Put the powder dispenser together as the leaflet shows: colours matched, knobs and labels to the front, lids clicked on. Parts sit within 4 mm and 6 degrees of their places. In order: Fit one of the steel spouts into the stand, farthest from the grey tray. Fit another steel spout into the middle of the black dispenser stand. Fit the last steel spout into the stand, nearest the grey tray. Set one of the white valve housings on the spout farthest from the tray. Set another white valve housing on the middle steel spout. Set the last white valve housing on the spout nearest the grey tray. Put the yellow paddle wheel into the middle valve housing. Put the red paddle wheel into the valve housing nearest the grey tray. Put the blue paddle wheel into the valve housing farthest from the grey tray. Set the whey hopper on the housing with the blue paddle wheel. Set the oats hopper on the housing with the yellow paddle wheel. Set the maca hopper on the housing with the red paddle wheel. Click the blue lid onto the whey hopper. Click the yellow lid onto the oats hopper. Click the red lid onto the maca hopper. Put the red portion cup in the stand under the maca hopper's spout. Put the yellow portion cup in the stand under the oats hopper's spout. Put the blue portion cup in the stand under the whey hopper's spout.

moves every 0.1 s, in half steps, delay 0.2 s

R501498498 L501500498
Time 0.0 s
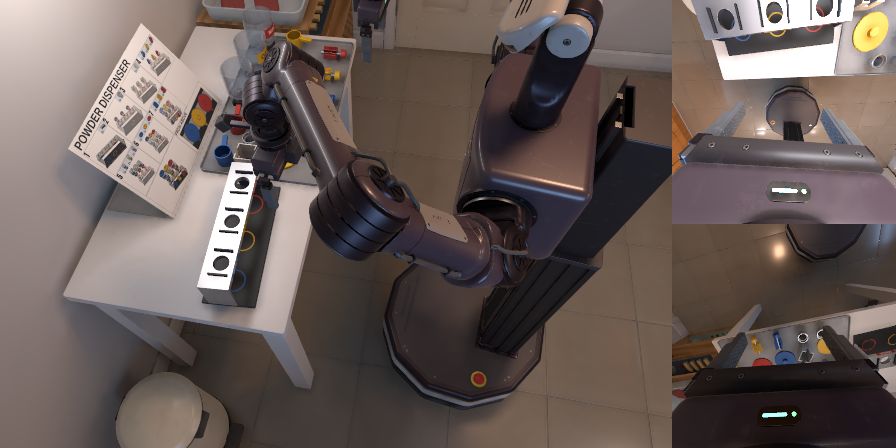C560 R511696483500600500468500405110e587618489 L462696387500600500532500595110e499619320

hold
R502500497
Re495494504 Le494496501
Re493488507 Le491490499
Re492486509 L502500497e490488500
Re492486509 Le490488500
R501500498e492484509 Le487488501
Re490480510 Le486484500
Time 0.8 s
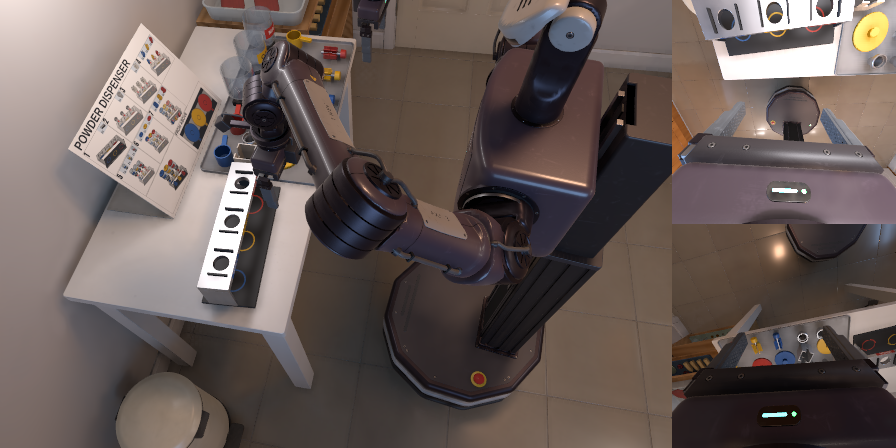C560 R511696483500600500468500405110e586616491 L462696387500600500532500595110e497616320

Re489478512 Le486482500
Re489478512 Le484480501
Re488476511 Le485478504
Re488474511 Le483478503
Re485474511 Le483478503
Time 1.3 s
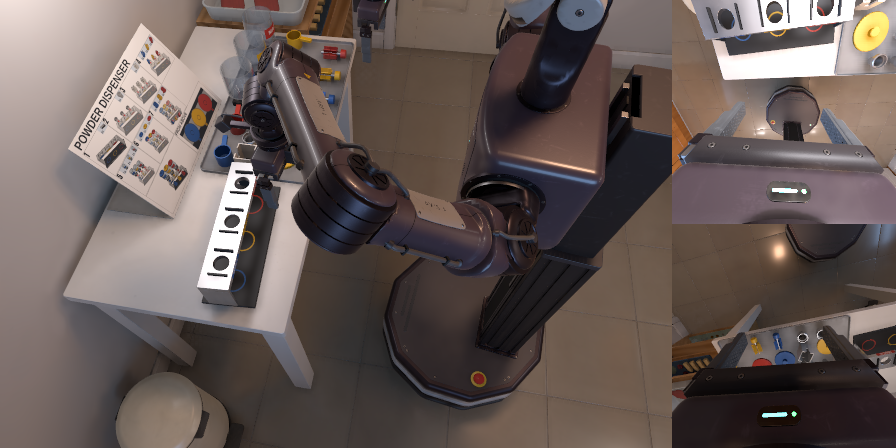C560 R511696483500600500468500405110e584610494 L462696387500600500532500595110e493610319

Re485472511 Le485478504
Re484472509 Le485478504
Re484472509 Le484480506
Re483472510 Le484478506
Re482472509 Le485478507
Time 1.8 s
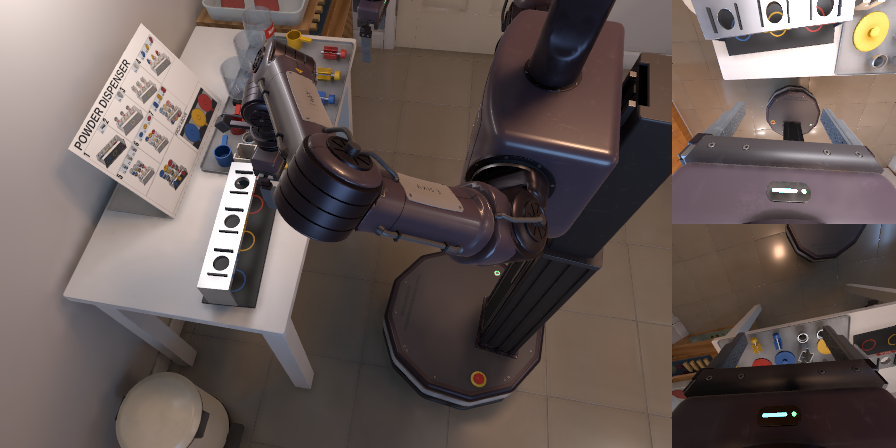C560 R511696483500600500468500405110e581602497 L462697387500600500532500595110e489604320

Re483472508 Le485478507
Re481472506 Le486480510
Re481472506 Le486480510
Re481474506 Le486480510
Re479474505 Le486480510
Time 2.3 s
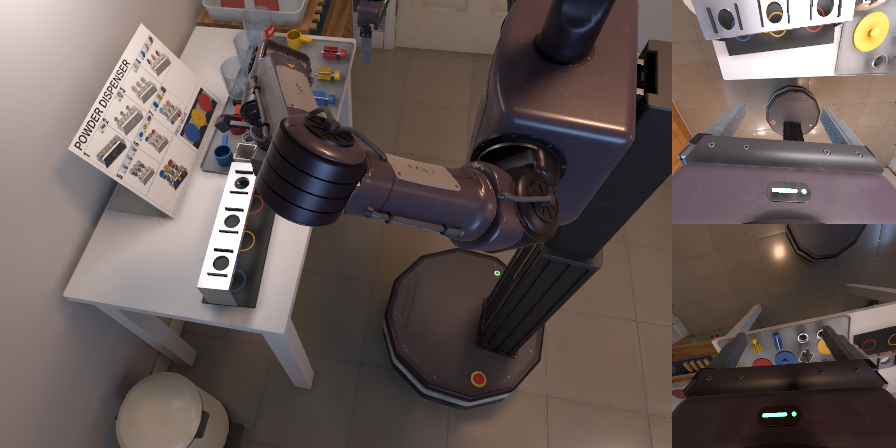C560 R511696483500600500468500405110e578594499 L462697387500600500532500595110e486597321

Re479476505 Le489482509
Re483480503 Le490486508
Re486486503 Le493490507
R503496499e489488502 Le494492505
Re490490500 L501496498
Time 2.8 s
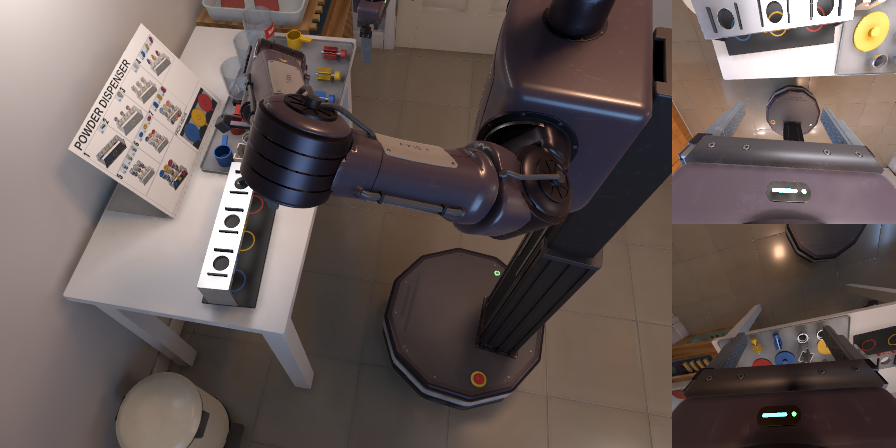C560 R511696483500600500468500405110e574589501 L462697387500600500532500595110e483593323

R502496497 L501496498
hold
hold
hold
B501500501
B507501507
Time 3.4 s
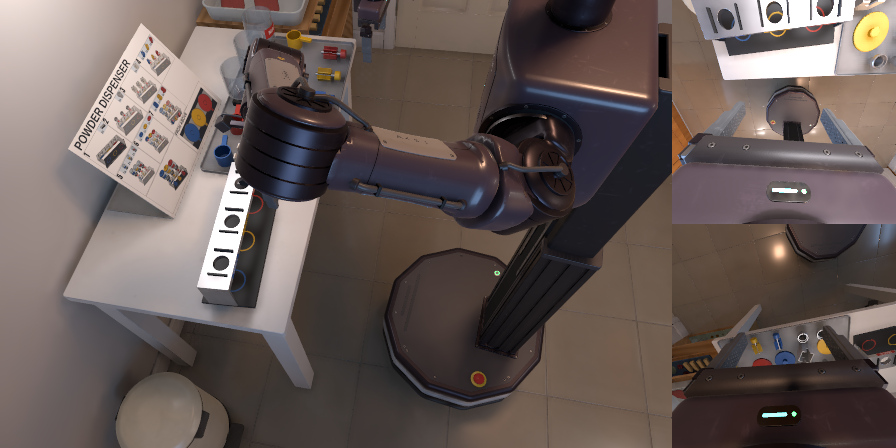C560 R511696483500600500468500405110e573587501 L462697387500600500532500595110e483592323

B516502517
B524504526
B531506533
B538507539
B542507544
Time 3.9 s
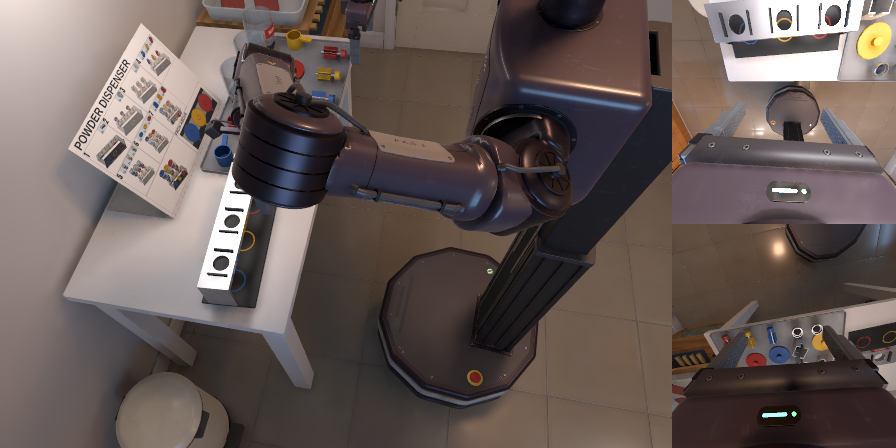C560 R497696480500600500474500403110e554587501 L454696381500600500526500597110e477592318

B543508546
B543508546
B541507543
B537506539
B531506534
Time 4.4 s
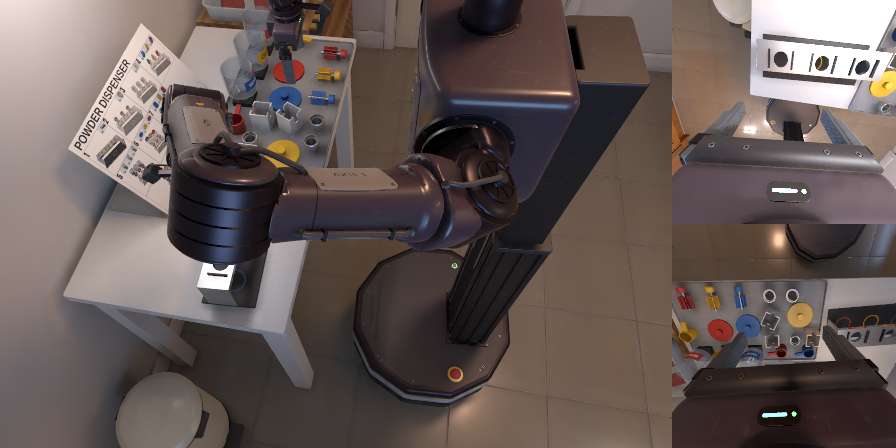C560 R457696466500600500491500400110e510587497 L431697361500600500509500600110e466592302

B524504526
B516503517
B507501508
hold
hold
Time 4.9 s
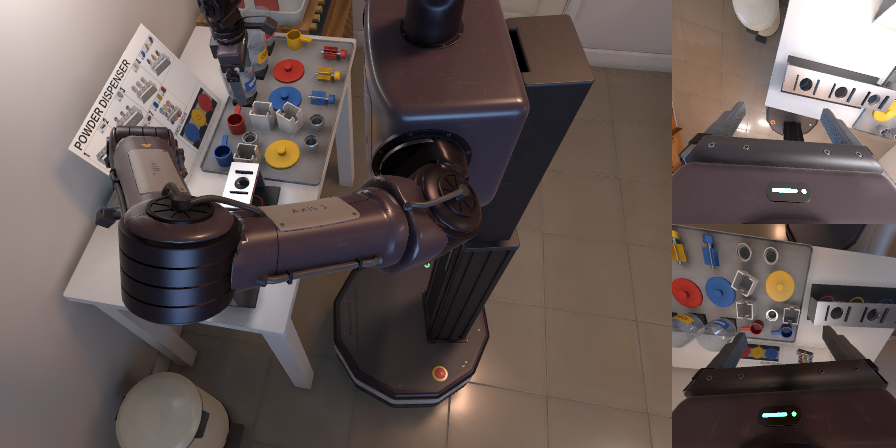C560 R434696454500600500501500400110e489587492 L420697347500600500499500600110e461591294

hold
hold
hold
hold
hold
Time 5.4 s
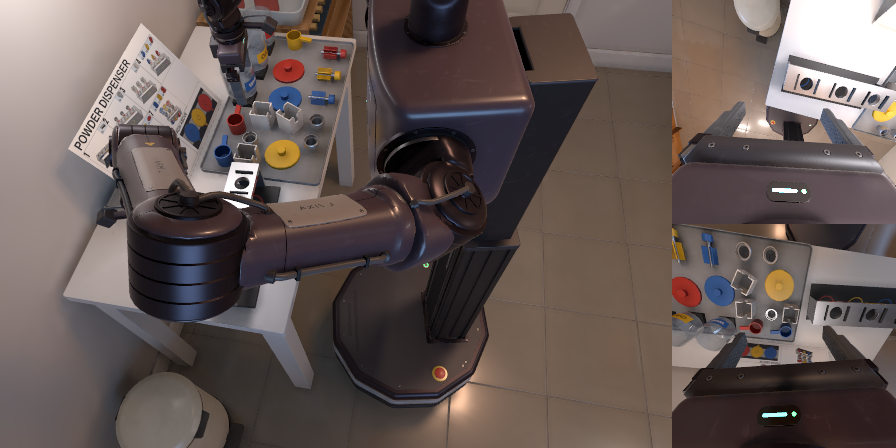C560 R435696455500600500501500400110e488587492 L420696348500600500499500600110e461592294

hold
hold
hold
hold
R501498503
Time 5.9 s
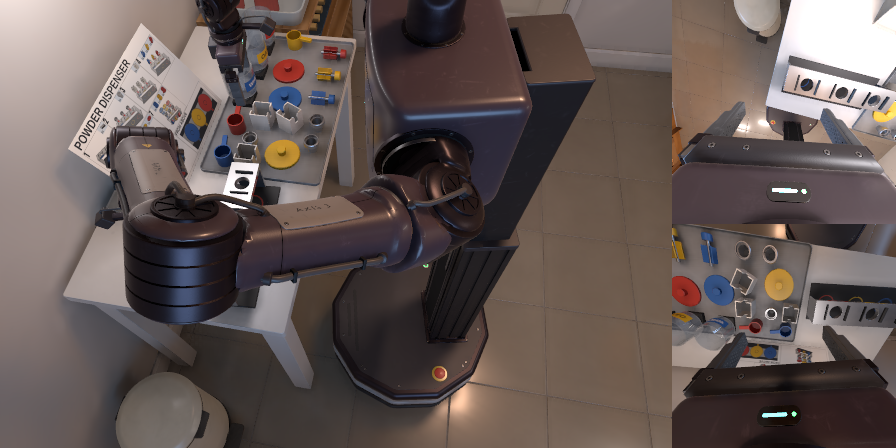C560 R435696455500600500501500400110e488587492 L420696347500600500499500600110e461592294

R503496509502502501500
R504494515501504503500
R506492519
R507492525501504503500e517498507
R508492527499506504500e522498508
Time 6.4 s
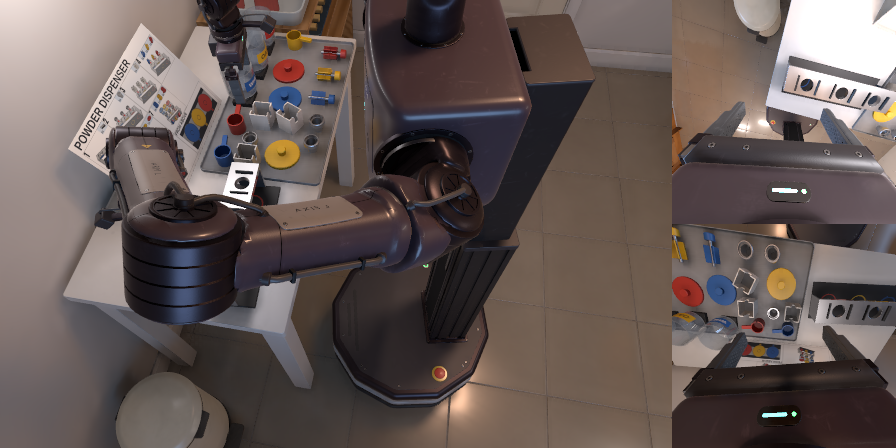C560 R435695457499600500500500400110e491588494 L420696347500600500499500600110e461592294

R508494530498506503500e527504514
R512494532498506503500e528508516
R515494532498506503500e531510519
R518498530498506503500e534514518
R521502526495506504500e536516518
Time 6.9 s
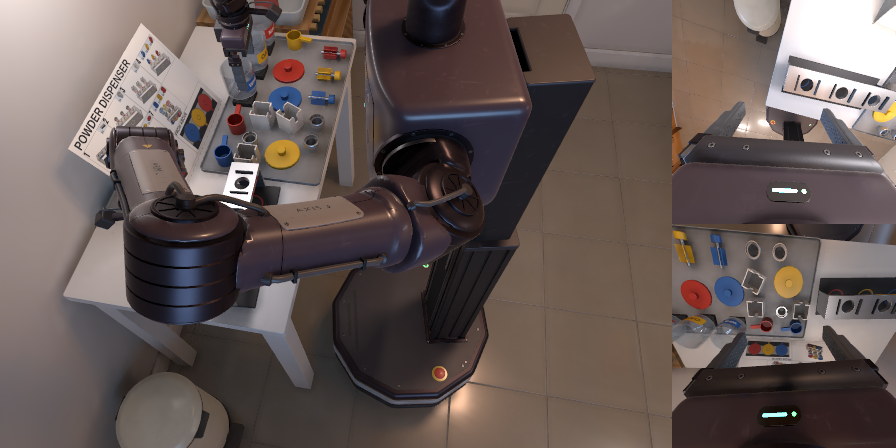C560 R437694466496600498494498400110e501590499 L420696347500600500499500600110e461591294

R520502521495504504500e535522519
R520506516493502503500
R523512509491502503500
R523514499491500503500e531540522
R522518489489498502500e526550523
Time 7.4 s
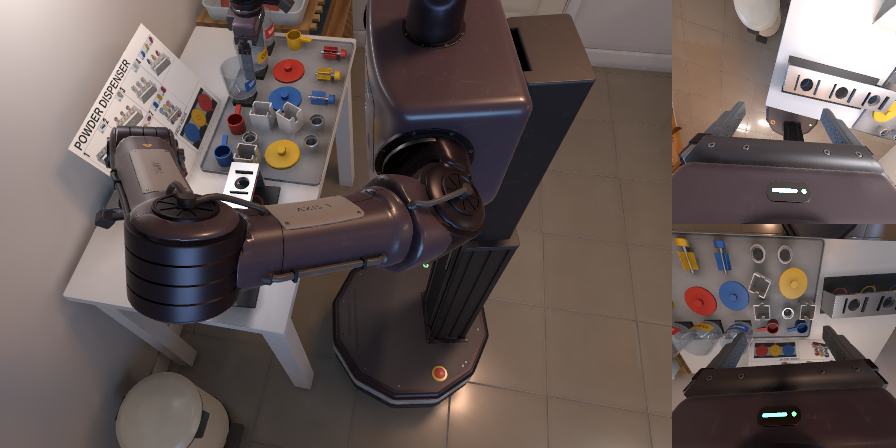C560 R442695472492599492491491401110e512597504 L420696347500600500499500600110e461592294

R520522478486494503500e524552521
R517522468486490503500e518556520
R515522457486488503500e508564517
R513522446486484503500e501566516
R511520437485480504500e493568510
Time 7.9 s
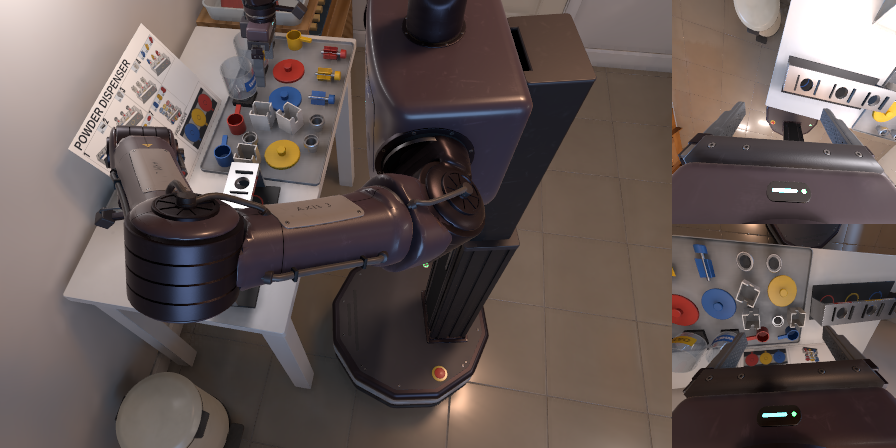C560 R447701467490597479496479402110e519611510 L420696347500600500499500600110e461592294

R509518431485478504500e486570510
R505512426487474505500e473562504
R506510421489470505500
R508508421491468506500
R510504422493466507500e455544495
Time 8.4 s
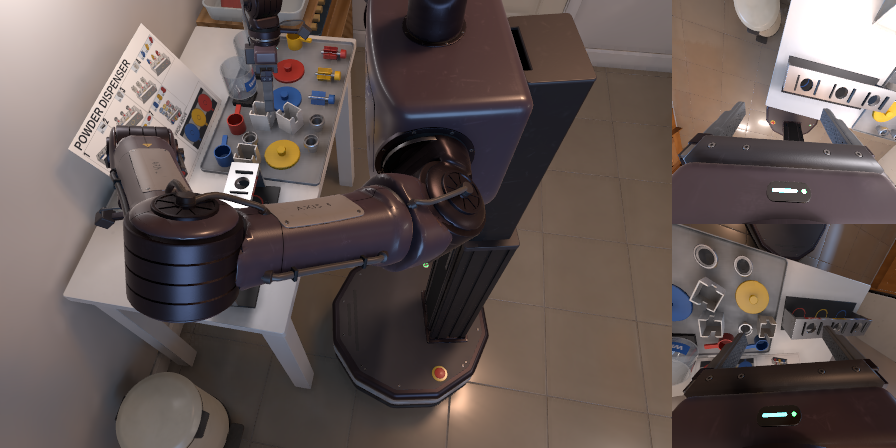C560 R448707449493593464518466408110e514627511 L420696347500600500499500600110e461592294

R510502425494464508500e448532491
R509498431499462509500e439524487
R514498437502460508500e440518485
R514496444503460509500e441506484
R515498454506462509500e440500481
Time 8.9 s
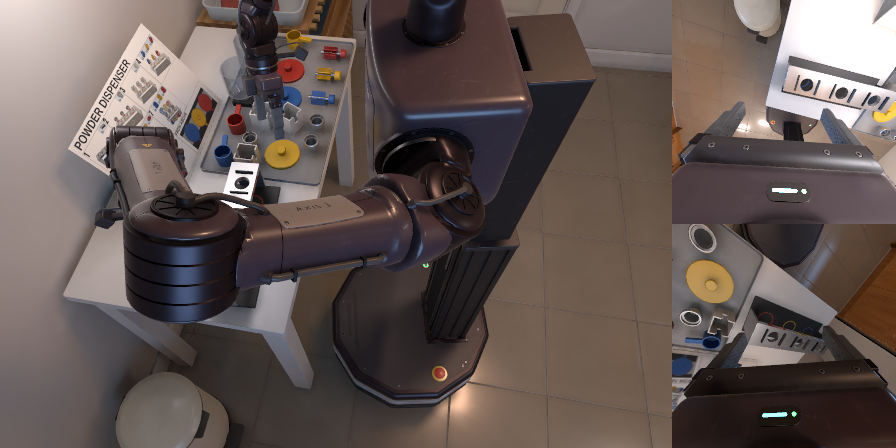C560 R450708428501591459551465422110e500635508 L420696347500600500499500600110e461592294

R515498464508462510500e440492478
R515498471510462510500e444484479
R511498481512466511500e447484475
R510500490513468509500e453478477
R509500497514468507500e455472477
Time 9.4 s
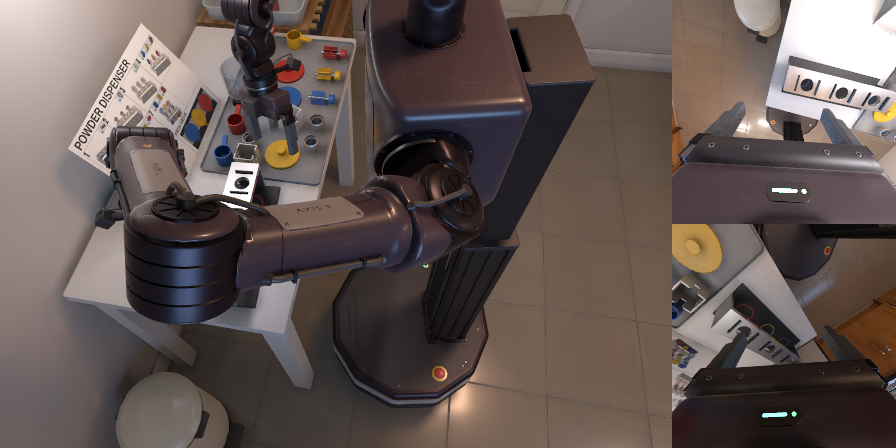C560 R454707418506594467580476444110e485633503 L420696347500600500499500600110e461591294

R505500503516470509500e460470477 Le497502505
R504500508516474509500e465468481
R504498512516476509500e470468477
R501498516514480507500e476466479
R499498516513482506500e480470479
